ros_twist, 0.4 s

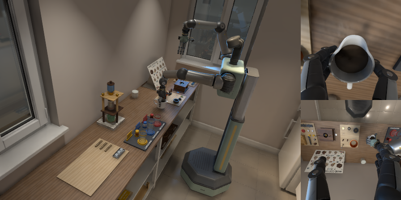R 525 -195 562, 0 0 -100, 0 100 0, 126, tips 0 -75 145, 23 74 147, 0 74 147, -23 74 147. L 607 41 71, -5 0 -100, -2 100 1, 80, tips 0 51 145, 23 -42 146, 0 -47 147, -23 -40 147. Base. Camera 192 1832 1198, 24 -82 -52, -94 -33 9

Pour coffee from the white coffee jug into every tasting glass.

right_twist: {linear: {x: 0.000, y: 0.000, z: 0.000}, angular: {x: 0.00, y: 0.00, z: 0.00}}
right_gripper: {position: 0.126}
right_thumb: {thumb_x: 0.000, thumb_y: 0.000, thumb_z: 0.000}
right_index: {index_x: 0.000, index_y: 0.000, index_z: 0.000}
right_middle: {middle_x: 0.000, middle_y: 0.000, middle_z: 0.000}
right_ring: {ring_x: 0.000, ring_y: 0.000, ring_z: 0.000}
left_twist: {linear: {x: 0.001, y: 0.000, z: 0.002}, angular: {x: 0.00, y: 0.00, z: 0.00}}
left_gripper: {position: 0.065}
left_thumb: {thumb_x: 0.000, thumb_y: 0.000, thumb_z: 0.000}
left_index: {index_x: 0.000, index_y: 0.000, index_z: 0.000}
left_middle: {middle_x: 0.000, middle_y: 0.000, middle_z: 0.000}
left_ring: {ring_x: 0.000, ring_y: 0.000, ring_z: 0.000}
cmd_vel: {linear: {x: 0.000, y: 0.000}, angular: {z: 0.000}}
